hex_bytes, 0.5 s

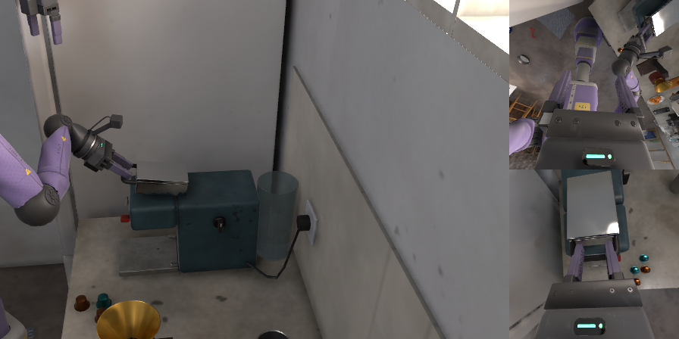R -264 741 1098, 75 65 12, 16 0 -99, 31. L -439 459 1199, 0 100 0, 81 0 -58, 68. Camera 1024, 3 55 83, 100 -5 0

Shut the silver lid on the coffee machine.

7727FA86A7FF8118048B67FF800800800800800000
